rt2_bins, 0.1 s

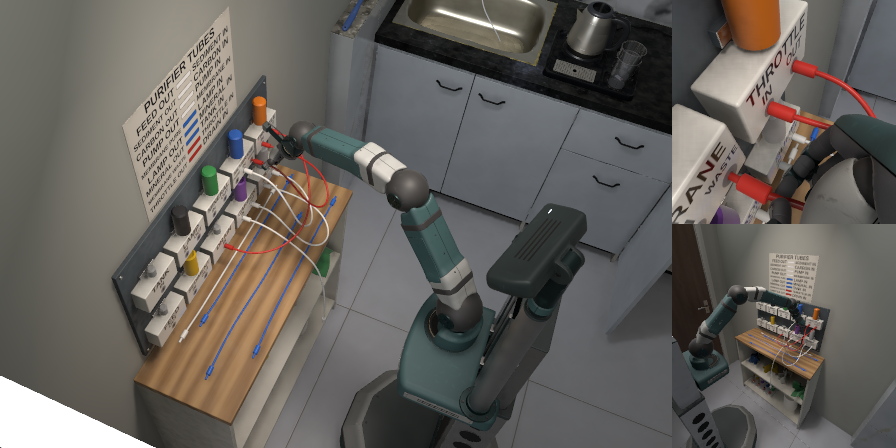R 710 -229 1080, 50 44 -75, 6 -88 -47, 0, tips 18 37 106, 19 52 108, 7 45 63. Base. Camera 115 889 2517, 18 -57 -80, -92 -38 6

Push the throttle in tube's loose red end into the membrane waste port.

0 130 128 128 128 128 128 255 128 128 128 128 128 128 128 128 128 128 128 128
